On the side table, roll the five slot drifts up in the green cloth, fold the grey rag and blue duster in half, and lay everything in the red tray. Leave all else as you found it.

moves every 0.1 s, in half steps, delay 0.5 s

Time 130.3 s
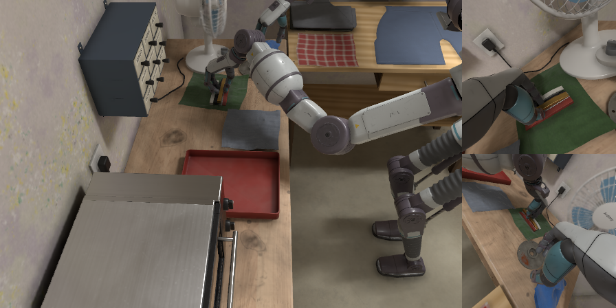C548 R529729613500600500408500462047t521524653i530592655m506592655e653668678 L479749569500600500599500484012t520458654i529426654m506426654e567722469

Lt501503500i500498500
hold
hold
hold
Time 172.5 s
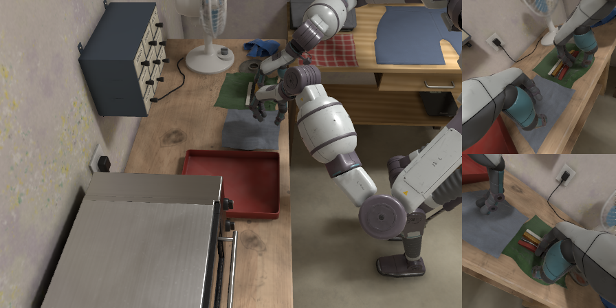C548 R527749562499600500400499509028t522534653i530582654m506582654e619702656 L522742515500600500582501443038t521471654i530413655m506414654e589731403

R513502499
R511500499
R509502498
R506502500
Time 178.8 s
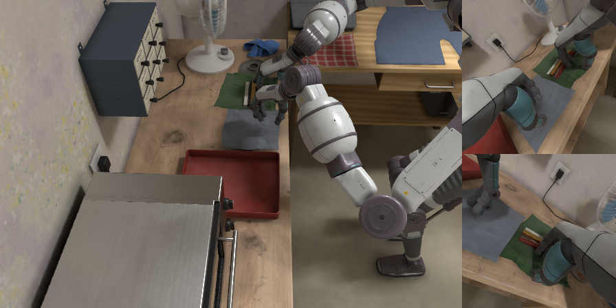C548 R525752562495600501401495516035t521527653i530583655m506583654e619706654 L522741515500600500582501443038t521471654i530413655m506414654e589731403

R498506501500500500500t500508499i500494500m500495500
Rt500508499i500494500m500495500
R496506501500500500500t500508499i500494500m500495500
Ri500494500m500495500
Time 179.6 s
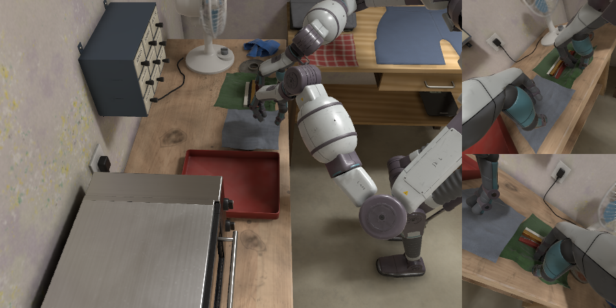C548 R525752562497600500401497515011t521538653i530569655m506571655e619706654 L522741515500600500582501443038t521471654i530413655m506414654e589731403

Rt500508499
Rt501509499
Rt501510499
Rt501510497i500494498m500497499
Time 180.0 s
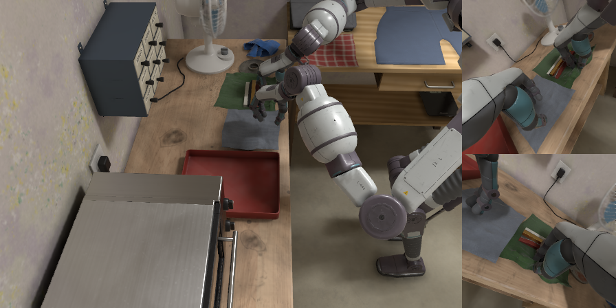C548 R525752562497600500401497515000t521543654i530562655m506565655e619706654 L522741515500600500582501443038t521471654i530413655m506414654e589731403

Rt502519493i499488495m501495497
Rt503527490i499482493m501492496
Rt503529489i498482493m501492496
hold
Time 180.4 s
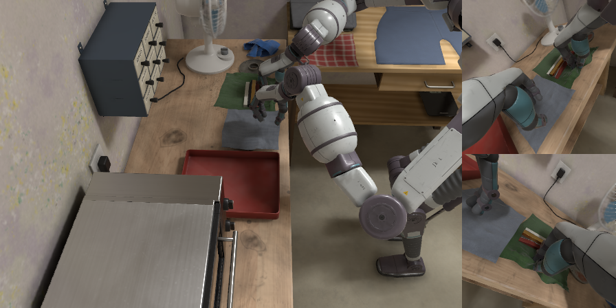C548 R525752562497600500401497515000t521545655i530563655m506561655e619706654 L522741515500600501582501443038t521471654i530413655m506414654e589731403

Rt504528489
hold
hold
hold
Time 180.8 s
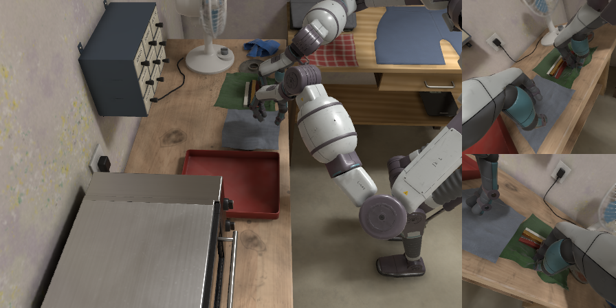C548 R525752562497600500401497515000t521548654i533561654m506560655e619706654 L522741515500600500582501443038t521471654i530413655m506414654e589731403

hold
R500506500501500498500
R499504502
R499500502501500498500
R498494501501500498500
R496488501499500496500
R494486500499500496500
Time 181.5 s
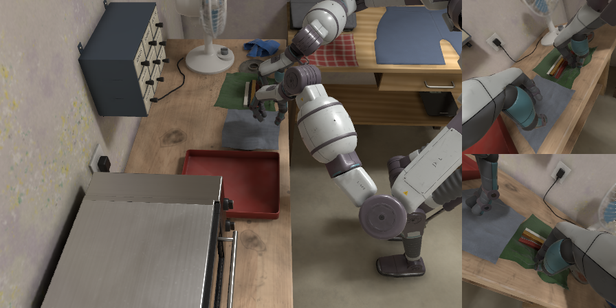C548 R524752562497600500401497516000t518547654i526562654m506561655e619706654 L522741515500600500582501443038t521471654i530413655m506414654e589731403

R492488500499500496500
R490490499500500494500
R487490503500500492500
R485492502500500492500
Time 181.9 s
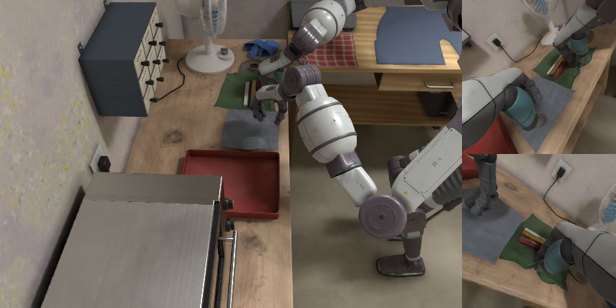C548 R524751562499600500401499516000t518547654i526562654m506561655e618705654 L522741515500600500582501443038t521471654i530413655m506414654e588731403

R483494502498500491500
R484494500498500491500
R485494502498500491500
R485494502500500492500
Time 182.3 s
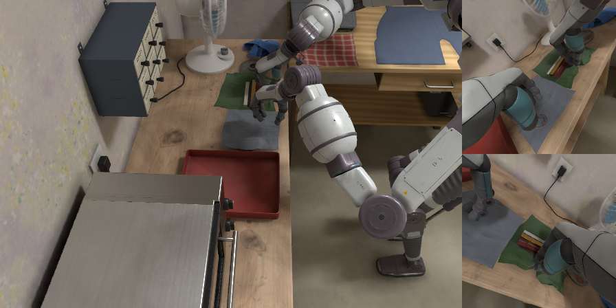C548 R522749563503600500401503516000t518547654i526562654m506561655e615704653 L522741515500600500582501443038t521471654i530413655m506414654e588731403

R485494502500500494500
R487496501500500494500
R491498502
hold
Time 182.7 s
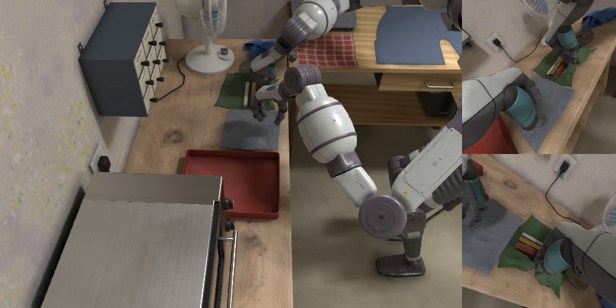C548 R519747563510600498402510515000t518547654i526562654m506561655e612704651 L522741515500600500582501443038t521471654i530413655m506414654e588731403

hold
R500500500
hold
hold
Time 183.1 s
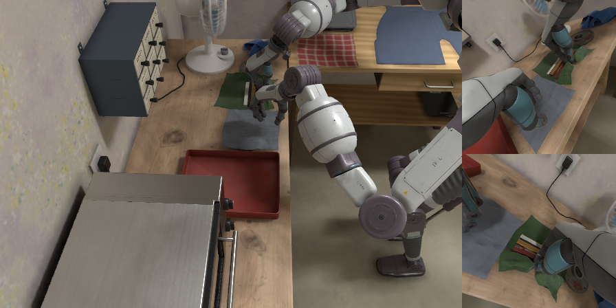C548 R517746563514599498402514516000t518547654i526562654m506561655e609703649 L522741515500600500582501443038t521471654i530413655m506414654e588731403

R498500499499500498500
R494498500
R489496501499500496500
R487496501499500496500
R487496501499500496500
R487498501500500494500
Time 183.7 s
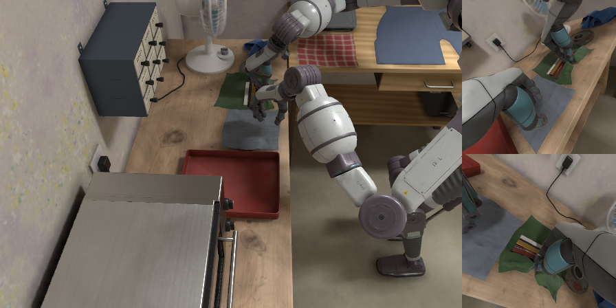C548 R517746563514599498402514516000t518547654i526562654m506561655e609703649 L522741515500600500582501443038t521471654i530413655m506414654e589731403

R487498501500500494500
R487498501499500496500
R485498502499500496500
R487498503500500494500
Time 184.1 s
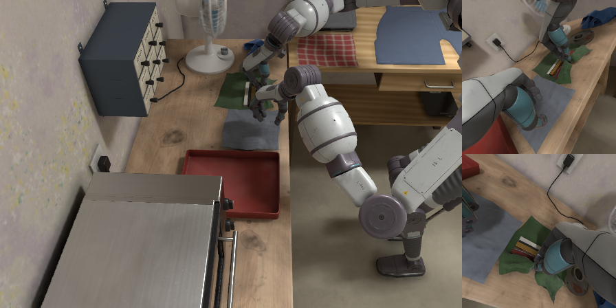C548 R514745563517598497403517515000t518547654i526562654m506561655e607703648 L522742515500600500582501443038t521471654i530413655m506414654e588731403

R487500501500500494500e485492494
R485500500499500496500
R485500500499500496500
R487500503499500496500
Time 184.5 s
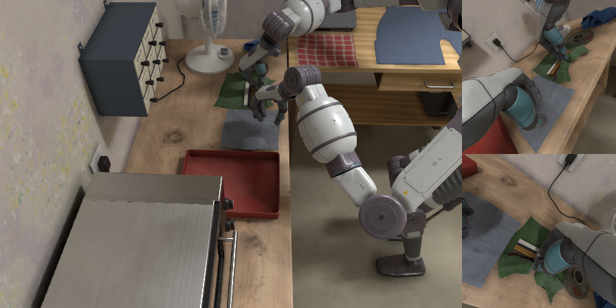C548 R512745563521598496403521515000t518547654i526562654m506561655e604702646 L522741515500600500582501443038t521471654i530413655m506414654e588731403

R489500501499500496500
R491500502
R496498501501500498500
hold
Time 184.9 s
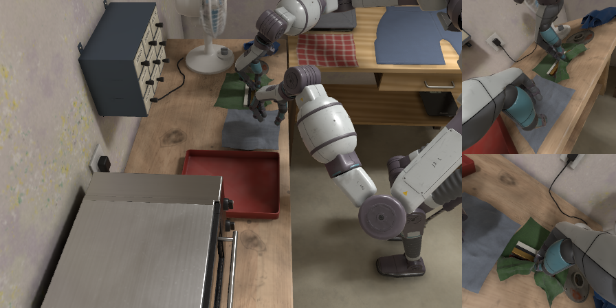C548 R509745564525597496404525515000t518547654i526562654m506561655e601701644 L522742515500600500582501443038t521471654i530413655m506414654e588731403

hold
hold
hold
L500500508504498501500t500503500i500497500m500496500
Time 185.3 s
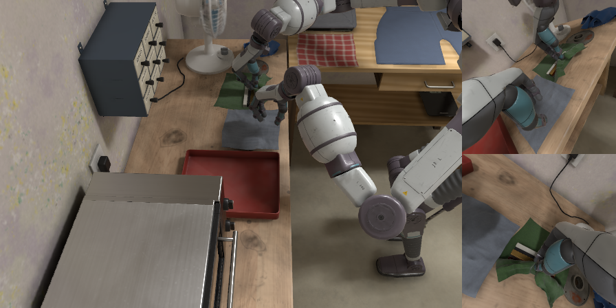C548 R507745564527596495405528515000t518547654i526562654m506561655e600701643 L522742515500600500582501443038t521471654i530413655m506414654e588731403

L499500518508496502500t500506500i500494500m500493500
L500502529511496505500t500509500i500491500m500490500
L500502537515494506500t501510500i500491500m500491500
L501504548519490507500
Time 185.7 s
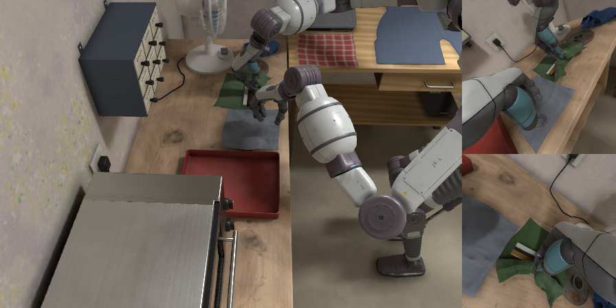C548 R507745564528596496405528515000t518547654i526562654m506561655e600701643 L522741515500600500582501443038t521471654i530413655m506414654e588731403

L501504556522488510500
L502506561524488511500t500501500
L502506561526490511500e532542534
L502510561524490513500e534542536
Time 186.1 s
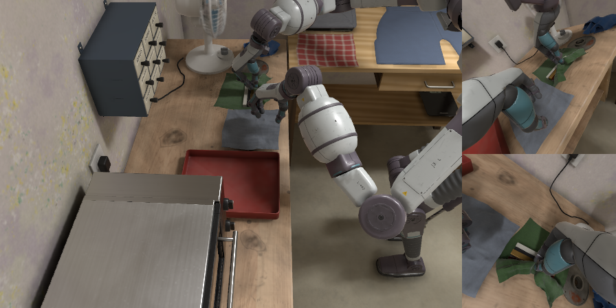C548 R507745564528596496405528515000t518547654i526562654m506561655e600701643 L521742521497600508584507446056t521480654i530404655m506404654e590735406

L503518557520488512500e537544539
L503522549516490511500
L502524538511492511500
L501522527508494508500
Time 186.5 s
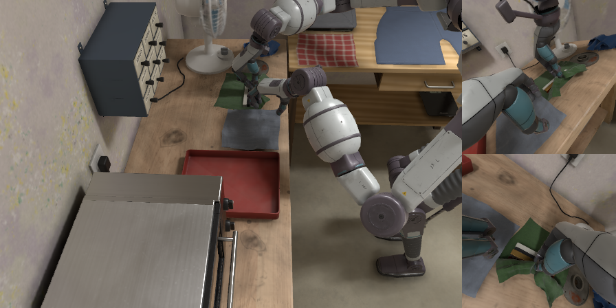C548 R507745564528596496405528515000t518547654i526562654m506561655e600701643 L522742534489596525587521456062t521483654i530401655m505401654e596744413

L503518519505494505500
L501508511
hold
hold
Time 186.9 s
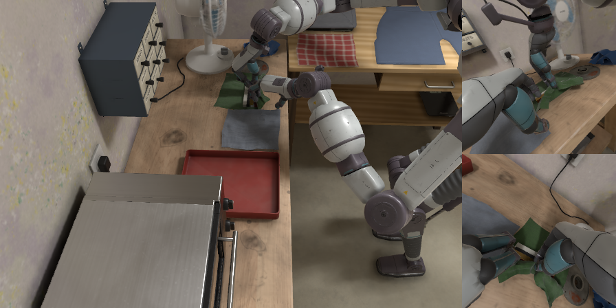C548 R507745564528596496405528515000t518547654i526562654m506561655e600701643 L522746545480592535588533465062t521483654i530401655m506401654e603752421

hold
L496502499
L492502498
L488504499501500502500
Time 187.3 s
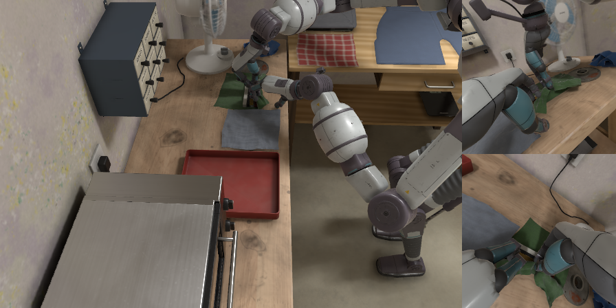C548 R507745564528596496405528515000t518547654i526562654m506561655e600701643 L522748548477590536588535468062t521483654i530401655m506401654e606754423

L484504500
L483502502
L483502502
L482502504
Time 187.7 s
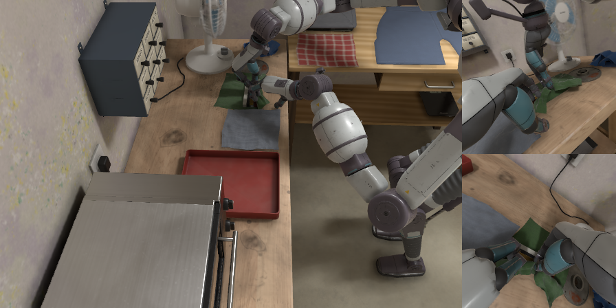C548 R507745564528596496405528515000t518547654i526562654m506561655e600701643 L521748547477590536588535468062t521483654i530401655m506401654e606754423

L482502504
L484502504
L484500504
L484500504
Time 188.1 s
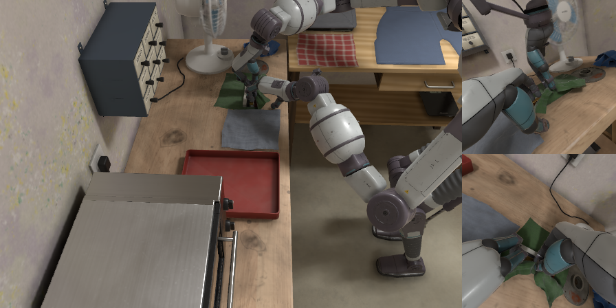C548 R507745564527596496405528515000t518547654i526562654m506561655e600701643 L518749548476590536588536468062t522483654i530401655m506401654e605754424

L489502503
Lt499500499
hold
hold
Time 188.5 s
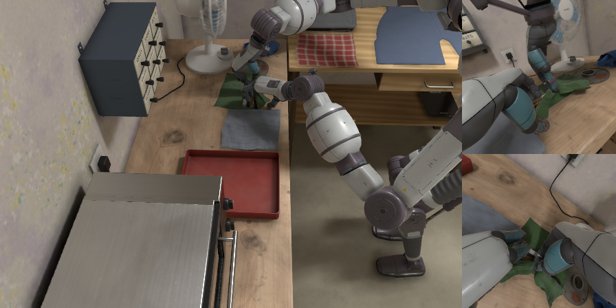C548 R507745564527596496405528515000t518547654i526562654m506561655e600701643 L514749548476590536588536468062t522483654i530401655m506401654e603753425

L498500499
hold
Lt500500501
hold
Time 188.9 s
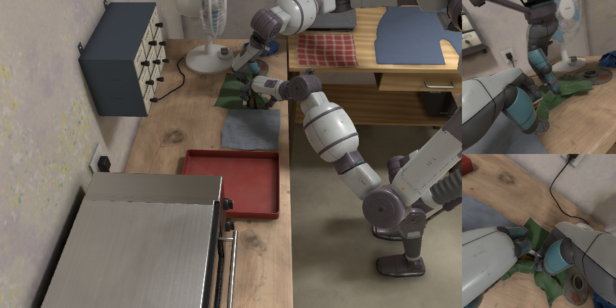C548 R507745564528596496405528515000t518547654i526562654m506561655e600701643 L513749549476590536588536468062t521483653i530401655m506401654e602753426

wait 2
L498500501t500499500i500501500m500501500
L497500503t500495500i500505500m500505500
L499498504
L499498504t500495500i500505500m500505500
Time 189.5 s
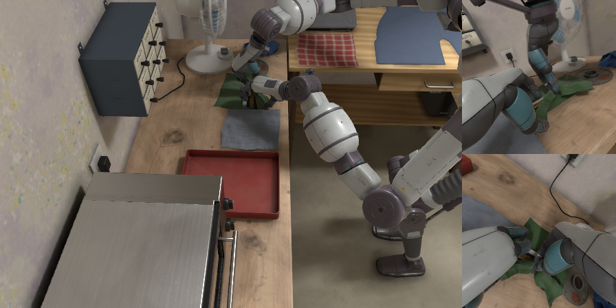C548 R507745564527596496405528515000t518547654i526562654m506561655e600701643 L513749549476590536588536468062t521483653i530401655m506401654e602753426

L499496504t500496500i500505500m500505500
L499496504499500498500t500496500i500505500m500505500
L499496502t500496500i500505500m500505500e488492499
L499496502499500498500t500496500i500505500m500505500
Lt500495500i500505500m500505500
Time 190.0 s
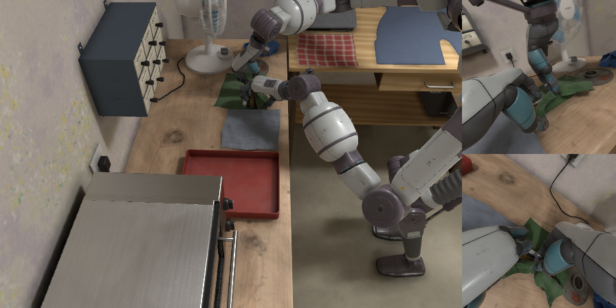C548 R507745564528596496405528515000t518547654i526562654m506561655e600701643 L512749549476590536588536468053t521479654i530406655m506406654e602753426

L499496502501500498500t500495500i500505500m500505500
L500496500499500498500t500495500i500505500m500505500
L500496500499500498500t500495500i500505500m500505500
L500496500t500495500i500505500m500505500
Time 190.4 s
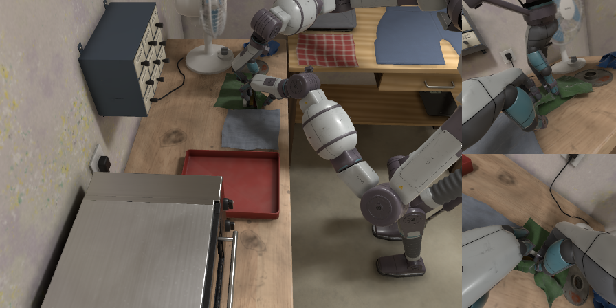C548 R507745564528596496405528515000t518547654i526562654m506561655e600701643 L512748550477591536588535468043t521474654i530412655m506412654e600752427

L500496500501500498500t500495500i500505500m500505500
L500496500499500498500t500494500i500505500m500505500
L501498502499500498500t500494500i500505500m500505500
L501498502499500498500t500494500i500505500m500505500
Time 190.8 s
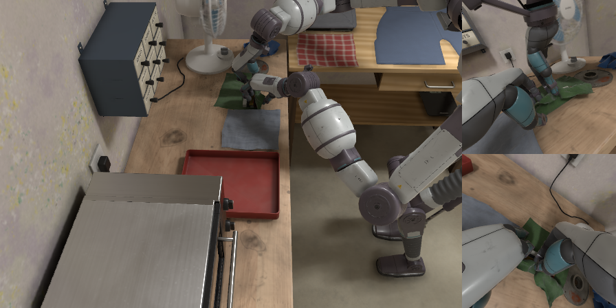C548 R507745564527596496405528515000t518547654i526562654m506561655e600701643 L512747550478591535589533468031t522469654i530418655m506418654e599751427

L499496502t500494500i500506500m500505500
L500494500499500498500t500494500i500506500m500505500
L500496500499500496500t500494500i500506500m500505500
L500496500t499494500i500506500m500505500
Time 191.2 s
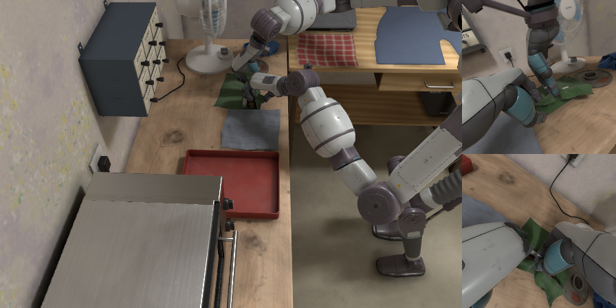C548 R507745564528596496405528515000t518547654i526562654m506561655e600701643 L512746550480592535589532468018t522462654i530424655m506424655e598751428

L500496500t499494500i500506500m500505500
L499496502501500498500t500494500i500507499m500506500
L499496502499500498500t500495499i500505499m500501500
Lt501486495i499511496m500503498
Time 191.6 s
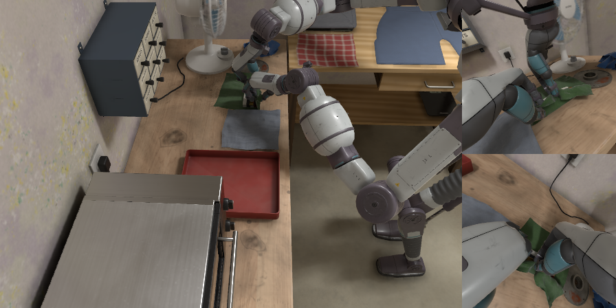C548 R507745564528596496405528515000t518547654i526562654m506561655e600701643 L513746550481592534590530467004t522455654i530431655m506431655e597750428

L502498501t502476492i499516494m501506497
L500500500501500498500t503471488i499521491m501508496
L500500500t503471489i499520492
hold
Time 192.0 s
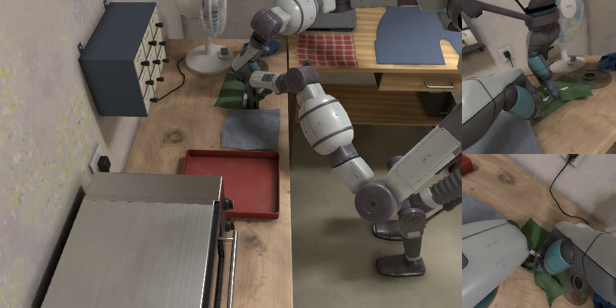C548 R507745564528596496405528515000t518547654i526562654m506561655e600701643 L513745550483592534590529467000t521452655i530434656m506437655e596749429

hold
hold
hold
L502500499
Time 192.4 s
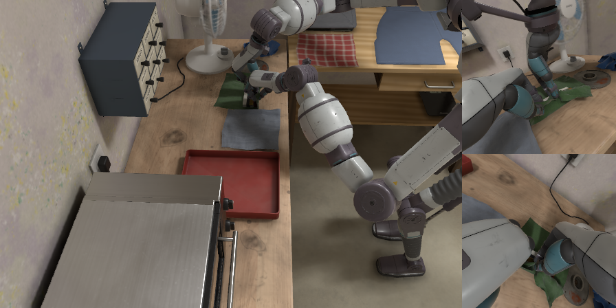C548 R507745564528596496405528515000t518547654i526562654m506561655e600701643 L513745551484593534590528467000t519450654i527434656m506438654e595749429

hold
hold
hold
R500500500498500501500t506524491i503486494m500495496 L500500500500502500500
